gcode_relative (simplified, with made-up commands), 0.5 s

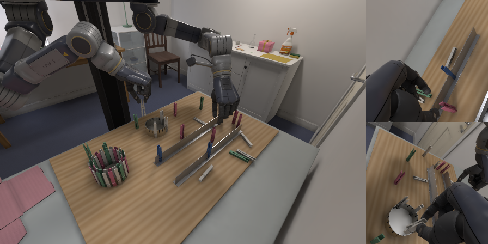R 422 85 167, 0 4 -100, 9 99 4, 0, tips 17 36 124, 16 56 125, 7 45 63, -10 43 56, -22 42 51. L 572 308 130, 0 0 -100, -97 24 0, 14, tips 15 -26 124, 15 -68 125, 6 -43 74, -10 -40 66, -21 -40 59. Base. Camera 942 -14 473, -70 36 -61, 42 90 4

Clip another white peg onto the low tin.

T1 G91 G1 X1.9 Y0.2 Z-13.0 A0.1 B-0.1 C6.9 S0.0
T2 G91 G1 X0.0 Y0.0 Z-33.3 A0.3 B-0.3 C0.5 S12.5
T2 M100 (thumb) -0.6 -1.9 0.5
T2 M100 (index) 0.1 1.8 0.0
